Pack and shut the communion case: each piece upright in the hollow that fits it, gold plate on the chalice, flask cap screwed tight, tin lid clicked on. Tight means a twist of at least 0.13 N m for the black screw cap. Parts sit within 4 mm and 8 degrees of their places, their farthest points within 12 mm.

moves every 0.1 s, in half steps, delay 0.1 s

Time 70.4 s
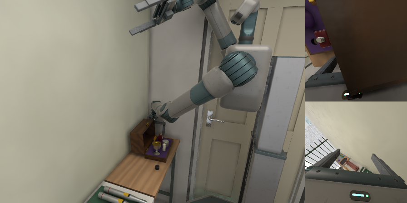C517 R481474425423542453475548584128e577423526 L508666557498600501406498533104e528582475

L502496498500500500460
L500498498500500500460
L502498500500500500474
hold
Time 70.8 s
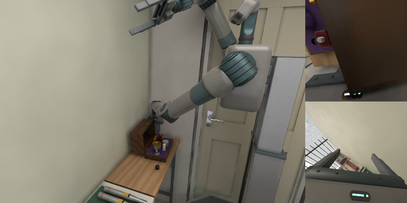C517 R481474425423542453475548584128e577423526 L508666557498600501406498533026e528582475

L502498500
L502490498
L502478498498500498500
L502472498498500496500
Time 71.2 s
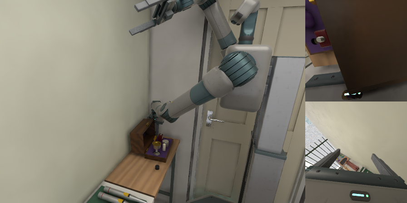C517 R481474425423542453475548584128e577423526 L508665557498600501406498533024e527582475

L502478498
hold
hold
hold
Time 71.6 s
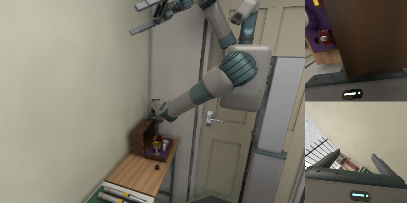C517 R481474425423542453475548584128e577423526 L508662557500600500406500533024e527581475

L502498498500500500476
hold
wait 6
L502498496
hold
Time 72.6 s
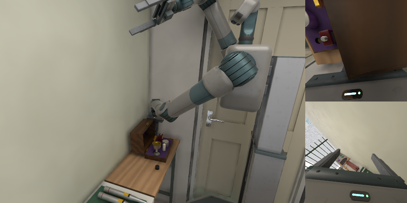C517 R481474425423542453475548584128e577423526 L508662557500600500406500533018e527581475

hold
hold
hold
L516474493
L539454486
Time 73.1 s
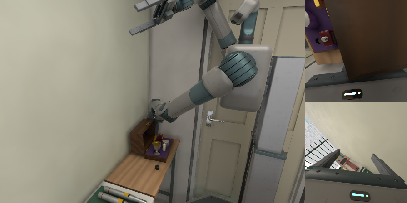C517 R481474425423542453475548584128e577423526 L508662557500600500406500533018e526582475

L573450475
L604460462500502500500
L612472449500512500500e508548446
L607480440498524498500
